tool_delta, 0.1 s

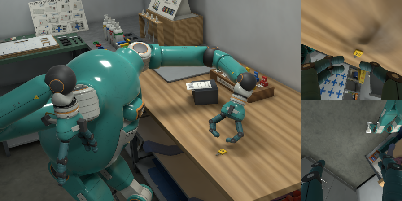R -237 564 800, 0 100 0, 36 0 93, 126, tips 0 -75 146, 12 74 147, -12 74 147. L 204 773 1181, -46 81 -37, 77 16 -61, 32, tips 0 25 129, 12 -24 130, -12 -24 130. Base. Camera 818, -3 45 89, 100 8 0

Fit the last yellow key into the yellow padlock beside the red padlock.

R500500500 L489509522502492498499t500500500i500500500m500500500 B500500500
